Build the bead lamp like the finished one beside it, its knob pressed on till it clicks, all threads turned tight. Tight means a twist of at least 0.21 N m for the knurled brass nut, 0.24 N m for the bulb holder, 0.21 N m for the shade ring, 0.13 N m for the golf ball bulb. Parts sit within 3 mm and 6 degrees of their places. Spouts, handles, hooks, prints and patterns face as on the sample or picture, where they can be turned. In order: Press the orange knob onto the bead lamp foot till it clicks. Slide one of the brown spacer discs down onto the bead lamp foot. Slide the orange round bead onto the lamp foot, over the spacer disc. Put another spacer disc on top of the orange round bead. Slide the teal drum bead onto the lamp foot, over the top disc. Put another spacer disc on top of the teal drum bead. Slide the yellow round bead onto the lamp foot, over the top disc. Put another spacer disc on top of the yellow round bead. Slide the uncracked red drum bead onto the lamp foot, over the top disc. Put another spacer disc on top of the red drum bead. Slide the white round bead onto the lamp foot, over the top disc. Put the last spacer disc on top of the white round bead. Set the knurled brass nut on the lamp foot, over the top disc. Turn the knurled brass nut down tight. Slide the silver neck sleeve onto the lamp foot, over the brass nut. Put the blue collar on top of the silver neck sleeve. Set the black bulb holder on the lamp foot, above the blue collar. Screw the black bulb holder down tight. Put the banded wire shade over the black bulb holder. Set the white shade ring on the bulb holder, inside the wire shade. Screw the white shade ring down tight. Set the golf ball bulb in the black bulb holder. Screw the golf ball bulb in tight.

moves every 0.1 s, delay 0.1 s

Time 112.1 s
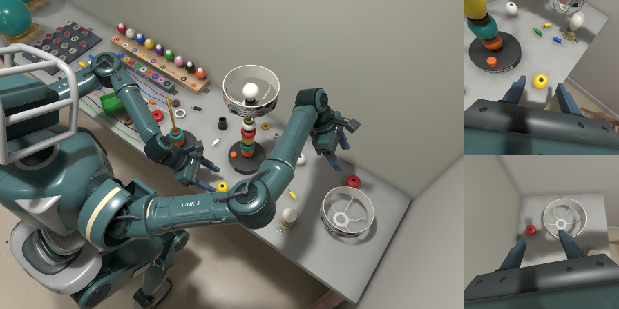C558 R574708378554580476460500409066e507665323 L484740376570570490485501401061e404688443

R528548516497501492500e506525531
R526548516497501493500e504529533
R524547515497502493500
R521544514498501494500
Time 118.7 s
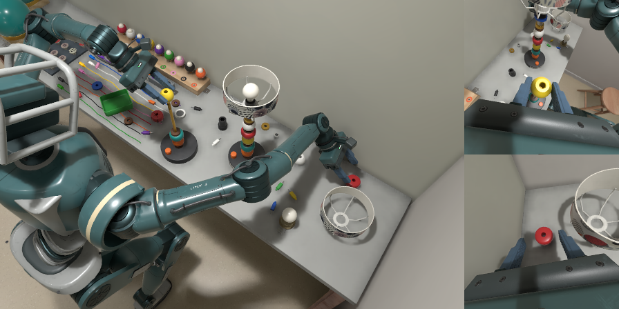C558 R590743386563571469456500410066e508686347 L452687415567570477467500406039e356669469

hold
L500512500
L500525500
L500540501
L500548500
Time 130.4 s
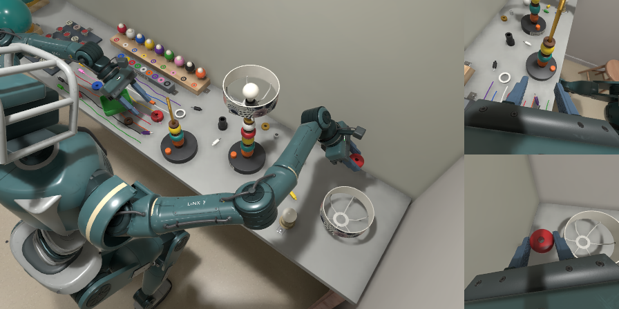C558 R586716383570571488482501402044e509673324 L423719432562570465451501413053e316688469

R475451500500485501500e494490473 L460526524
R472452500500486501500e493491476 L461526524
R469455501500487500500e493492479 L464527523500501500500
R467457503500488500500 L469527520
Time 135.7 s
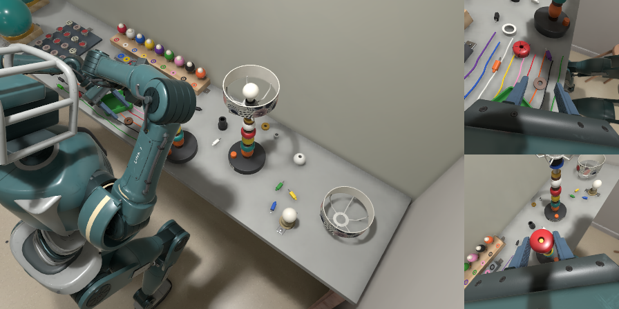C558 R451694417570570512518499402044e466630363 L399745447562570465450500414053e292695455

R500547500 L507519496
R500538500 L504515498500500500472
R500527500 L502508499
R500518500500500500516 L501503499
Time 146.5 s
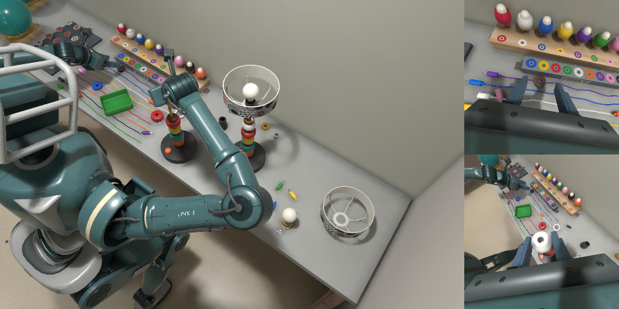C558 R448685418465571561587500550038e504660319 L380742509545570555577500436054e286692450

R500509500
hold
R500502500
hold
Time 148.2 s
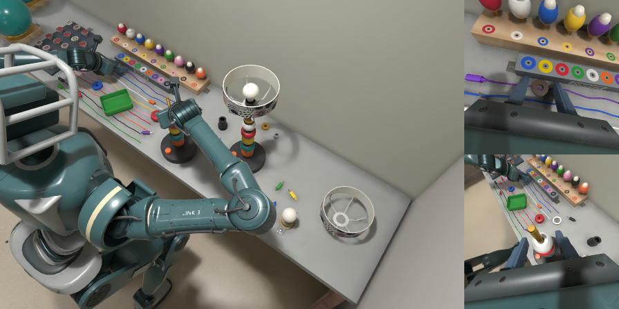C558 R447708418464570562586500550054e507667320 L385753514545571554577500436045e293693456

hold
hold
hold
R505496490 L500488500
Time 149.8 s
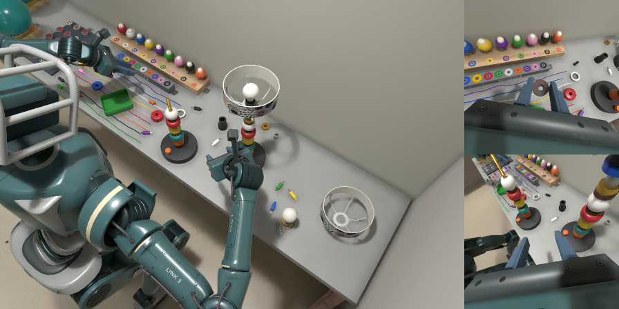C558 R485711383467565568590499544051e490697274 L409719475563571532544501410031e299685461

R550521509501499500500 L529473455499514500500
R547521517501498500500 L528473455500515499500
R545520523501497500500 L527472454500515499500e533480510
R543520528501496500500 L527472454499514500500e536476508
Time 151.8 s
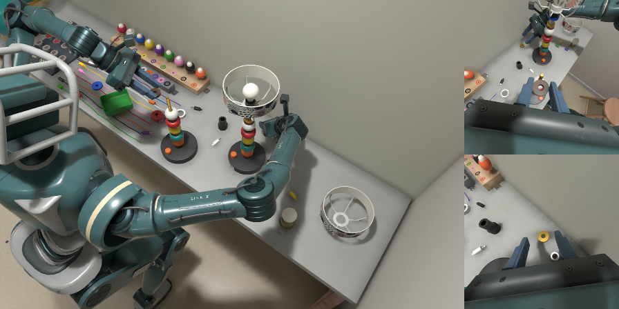C558 R526743436475571565593500536051e510681333 L444684417570571488483500401031e346661467

L509500499
L516501498
L519502497
L518502497
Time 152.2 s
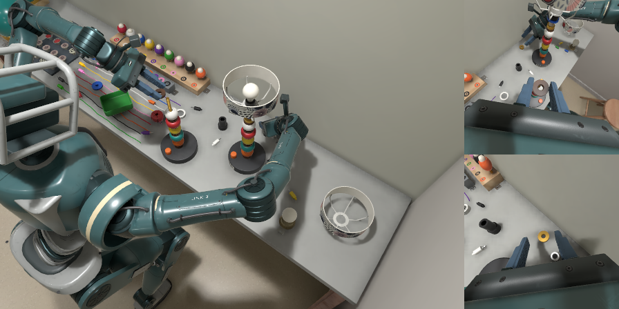C558 R526743436475571565593500536051e510681333 L448684417570571488483500401031e349661467

L511505498
L504507499
L500508500e499499500
L500506500
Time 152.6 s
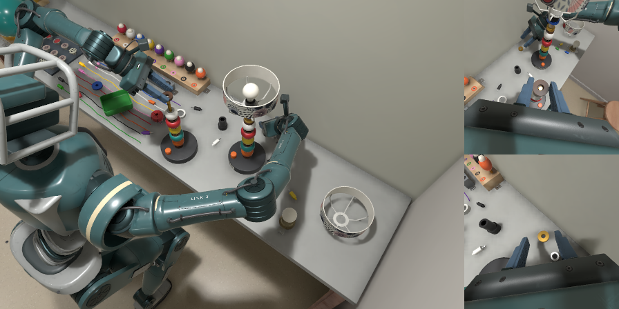C558 R526743436475571565593500536051e510681333 L452687416570571488483500401031e354661466

L500504500
hold
hold
hold
R498507506 L500509500
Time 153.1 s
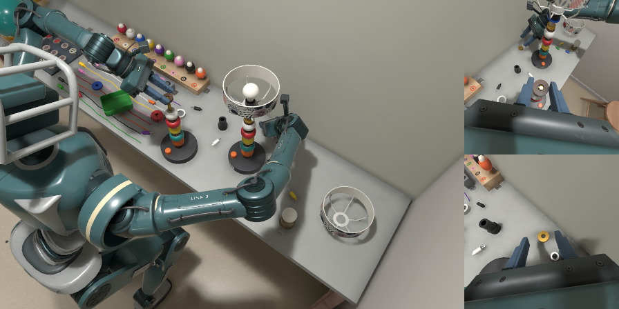C558 R526743436475571565593500536051e510681333 L452688416570571488483500401031e354661466

R496515511 L500518500
R495521513 L500523500
R496521512 L499522500
R497519508 L499518500
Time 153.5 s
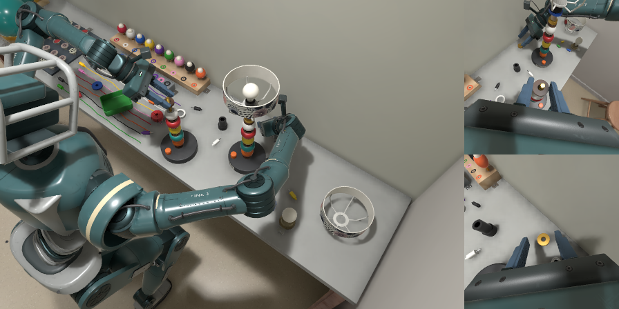C558 R524748439474571565593500536051e510684337 L452694416570571488483500401031e354663467

R498515505 L500514500
R499508502 L500507500
R500503501 L500503500
hold
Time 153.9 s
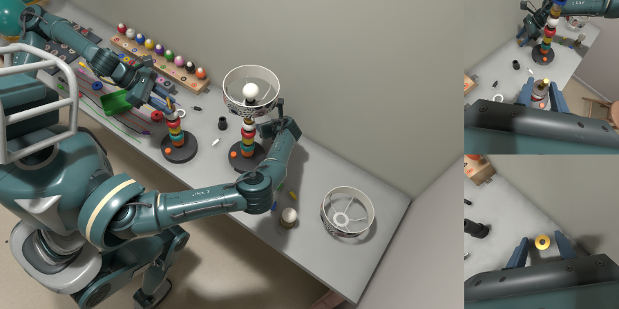C558 R523754442474571565593500536051e510687340 L452700416570571488483500401031e354666468

R500500500500500500472 L500500500500500500516
hold
hold
hold
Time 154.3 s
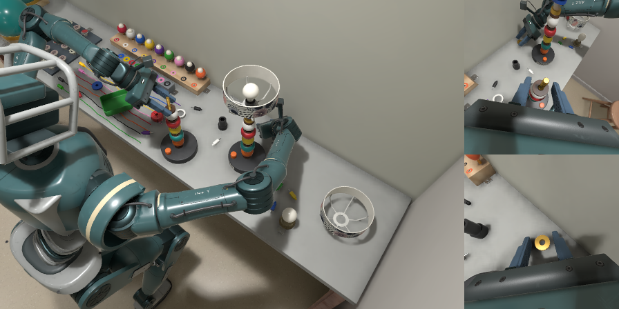C558 R523754442474571565593500536042e510687340 L452700416570571488483500401041e354666468

hold
hold
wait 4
R500488500 L491497502
R503476498501500500500 L481493503
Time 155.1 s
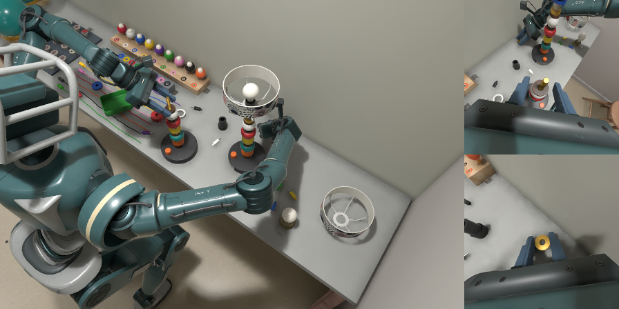C558 R523754442474571565593500536029e510687340 L452700416570571488483500401047e354666468

R515468490502501501500 L469487505
R528470481504502502500 L464483506
R539474474506502502500 L471475505
R542479471506502502500 L484469502e483488495
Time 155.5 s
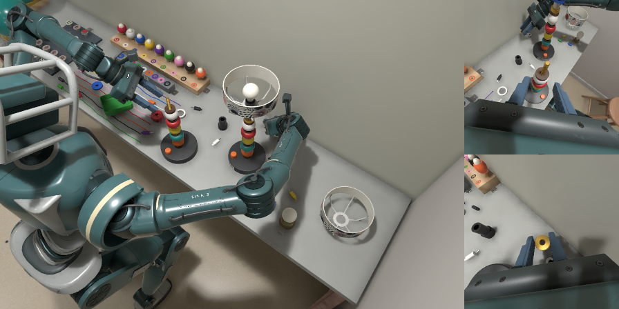C558 R530743438475569568594500535029e510684335 L441695418570570489483500401047e343666469

R541480468506504502500e501501484 L501464500e500482493
R537478466505505502500 L512464498
R529474461504508501500 L514471497
R518472458502510500500 L510481498
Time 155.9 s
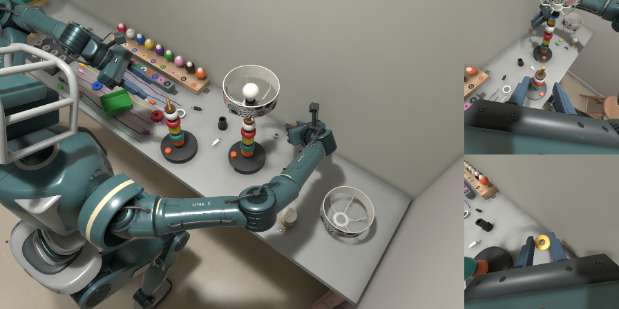C558 R547734425476563574595501530029e511685328 L439681418570571488483500401047e341660467

R503469457500513500500 L505490499
R489469459498514500500
R477472462497514500500
R470472465496515500500
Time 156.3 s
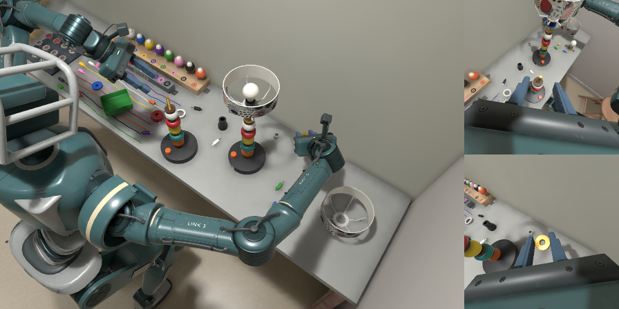C558 R550721407491562578599500512029e507681306 L442676417570571488483500401047e344657466

R466472468496515500500
R465472469496515501500
R465471470496515501500
R465470472496516501500
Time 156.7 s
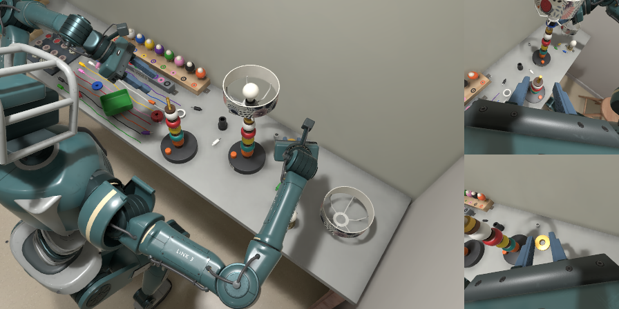C558 R537708393508565575600498490029e499689285 L442676417570571488483500401047e344657466

R464469474496516501500
R463469475497516501500
R462468476497516501500
R462468478498516502500
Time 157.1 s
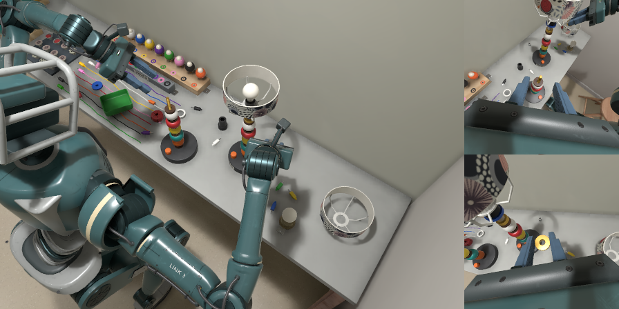C558 R522695381526568569594498467029e494696279 L442676417570571488483500401047e344657466

R463469481498516502500
R465471482498515501500
R472477486498511501500
R481484490498507501500
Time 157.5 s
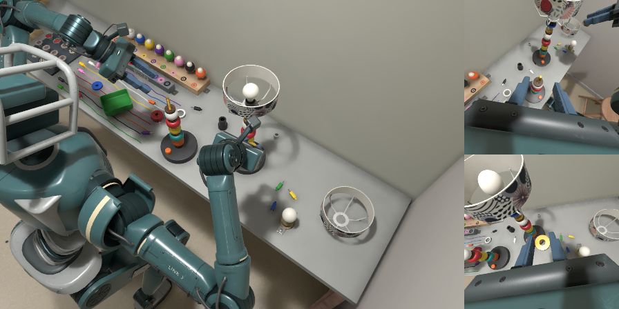C558 R507682373540568561584499446029e495692280 L442676417570571488483500401047e344657466

R490492495498504501500
R496497499
R499500500500500500500
hold
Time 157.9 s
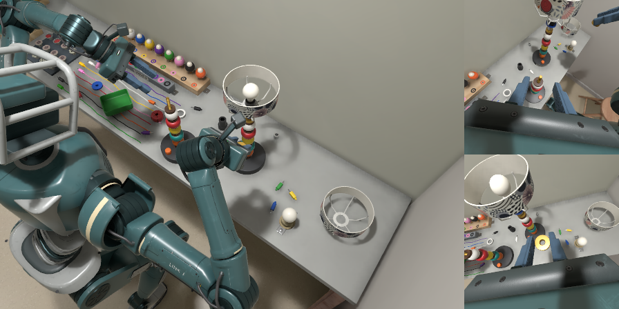C558 R502678370544570557580499440029e497687282 L442676417570571488483500401047e344657466

R500500500
B499501501
B495504509
R500500500 B487511524
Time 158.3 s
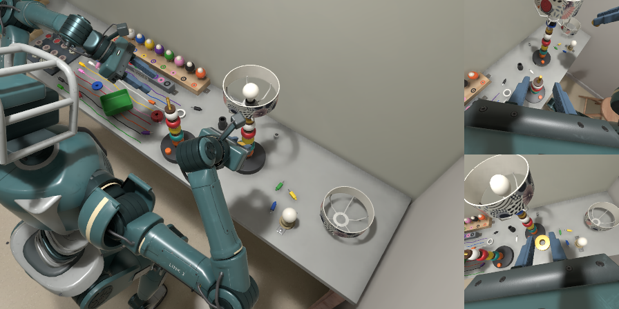C558 R502678370544569557580499440029e497687282 L442676418570571489483500401047e344657466

B477518541
B468524555
L498499500 B462528564
B460530570
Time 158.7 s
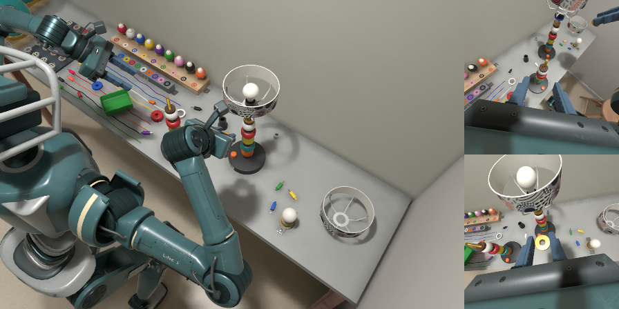C558 R489678380537569561586499449029e493688292 L424676421571571496494500400047e322657459

B460529569
B464527563
B470523552
B479516538
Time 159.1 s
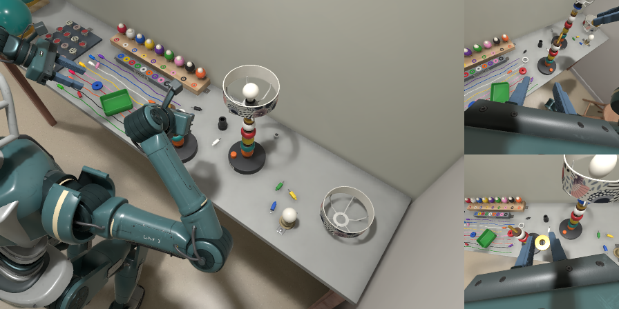C558 R462678394525569568594499467029e483687309 L390676421570570510514500401047e282657438

B489508521
hold
hold
hold
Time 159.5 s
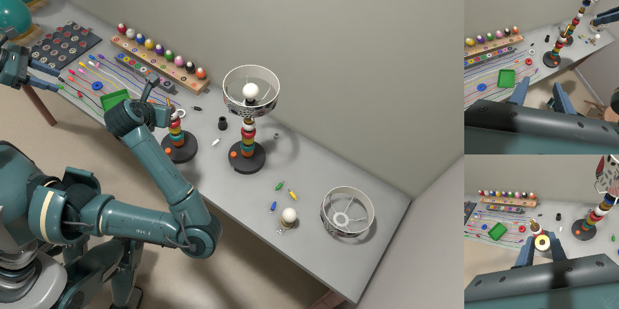C558 R451678398520569569597499474029e479687315 L378676420569570515521500402047e269657429

hold
hold
hold
R497503507500502500500
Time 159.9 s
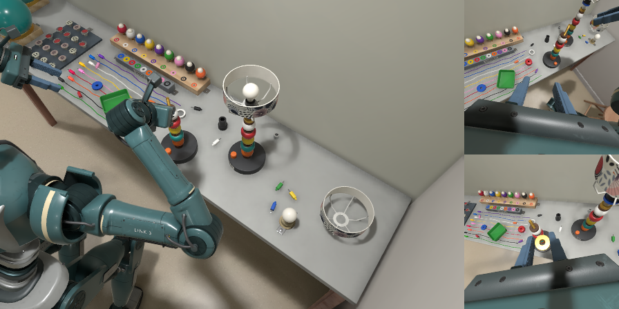C558 R452678398520569569596499474029e479688315 L378676420569571515521500402047e269657429

R494505515500504500500
R491509522499504500500
R489511524500504500500
R491510521
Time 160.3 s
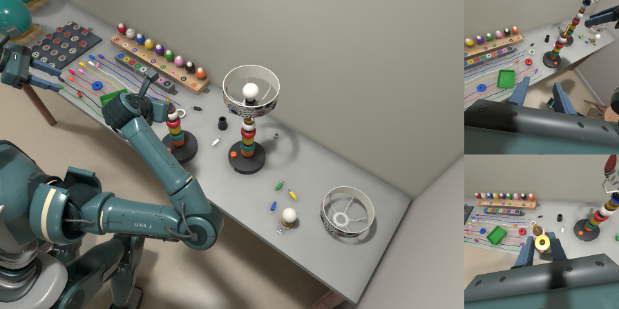C558 R449681405523570568595499469029e479683318 L378676420569571515521500402047e269657429

R494506515
R497503508
hold
hold
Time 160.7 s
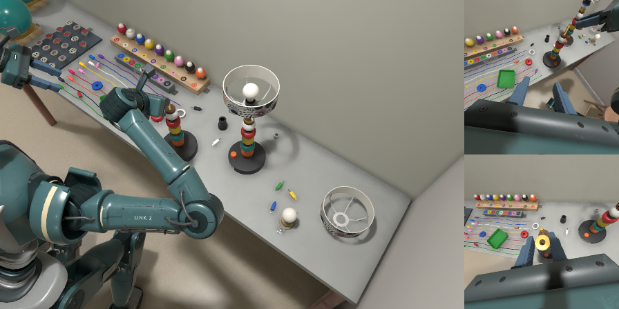C558 R446684410523570568595499468029e480679323 L378676420569571515521500402047e269657429

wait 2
R503500508
R507500516
R508501521
R507502519
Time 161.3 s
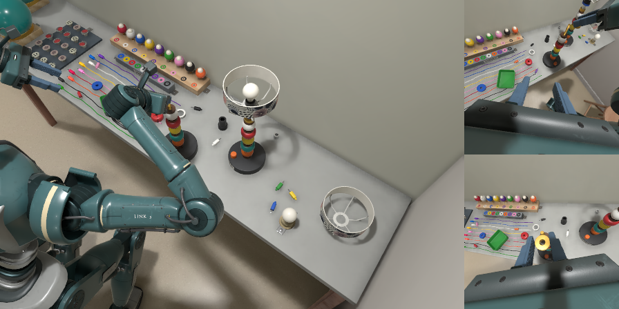C558 R447684413523570568595499469029e480678324 L378676420569571515521500402047e269657429

R504505512
R502508504
R500508500
R500507500
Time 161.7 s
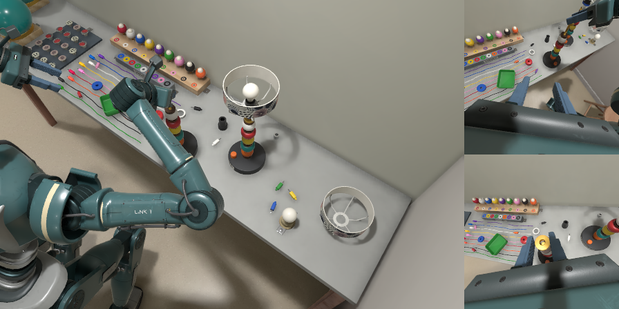C558 R449686419523570568595499469029e480678327 L378676420569571515521500402047e269657429

R500504500
hold
hold
hold
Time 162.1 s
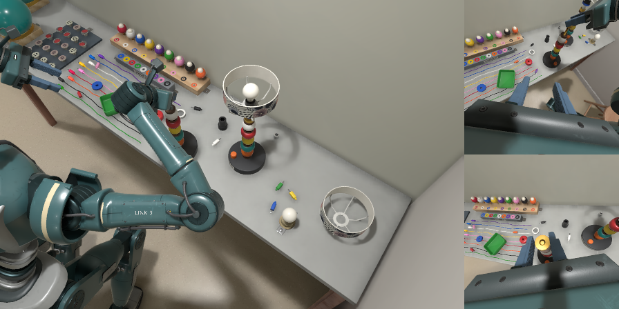C558 R449688419523570568595499469029e480679326 L378676420569571515521500402047e269657429

R500508500
R500515500
R500518500
R500517500
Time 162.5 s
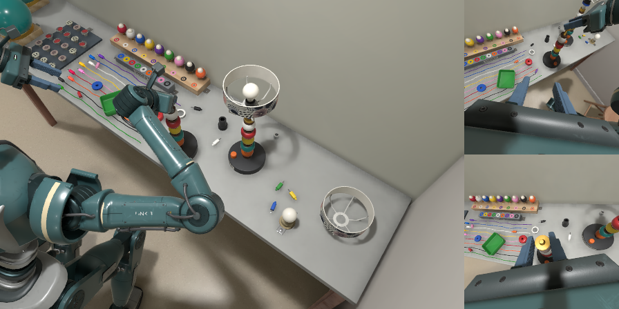C558 R449692419523569568595500469029e480680325 L378676420569571515521500402047e269657429

R500514500
R500511500
R500506500
hold
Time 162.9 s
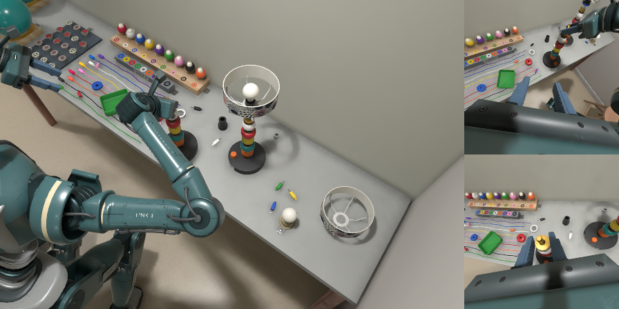C558 R449697419523570568595500469029e480682324 L378676420569571515521500402047e269657429

hold
R500501500500501500514
hold
hold
hold
